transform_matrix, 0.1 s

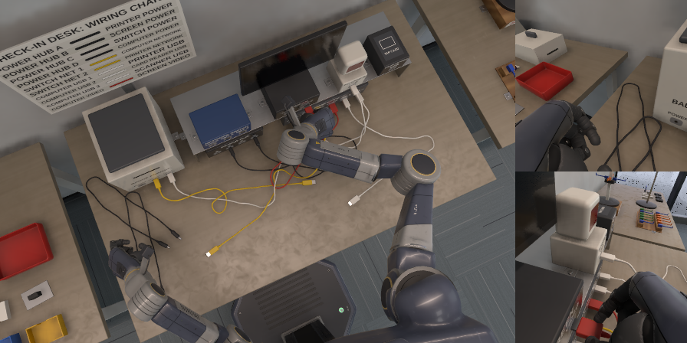R 583 -270 896, 46 -6 -89, -8 -100 2, 7, tips 16 31 124, 16 62 125, 6 45 62, -10 43 55, -22 42 50. L 457 331 873, 38 -29 -88, -61 -79 0, 13, tips 17 -27 107, 17 -67 108, 7 -43 74, -10 -40 66, -22 -39 59. Base. Camera 302 36 1996, 17 -8 -98, -42 -91 0
right matrix: 0.884 -0.076 0.461 0.583 -0.057 -0.997 -0.056 -0.270 0.463 0.023 -0.886 0.896; gripper: 0.007; thumb: 0.016 0.031 0.124; index: 0.016 0.062 0.125; middle: 0.006 0.045 0.062; ring: -0.010 0.043 0.055; little: -0.022 0.042 0.050
left matrix: 0.700 -0.607 0.376 0.457 -0.534 -0.794 -0.288 0.331 0.474 0.001 -0.881 0.873; gripper: 0.013; thumb: 0.017 -0.027 0.107; index: 0.017 -0.067 0.108; middle: 0.007 -0.043 0.074; ring: -0.010 -0.040 0.066; little: -0.022 -0.039 0.059
base: 0.000 0.000 0.000

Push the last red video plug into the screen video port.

right matrix: 0.883 -0.075 0.462 0.587 -0.056 -0.997 -0.056 -0.269 0.465 0.023 -0.885 0.896; gripper: 0.000; thumb: 0.018 0.047 0.119; index: 0.018 0.047 0.120; little: -0.021 0.042 0.050
left matrix: 0.700 -0.607 0.376 0.457 -0.535 -0.794 -0.288 0.331 0.474 0.000 -0.881 0.873; index: 0.017 -0.068 0.108; middle: 0.007 -0.043 0.075; little: -0.022 -0.039 0.060
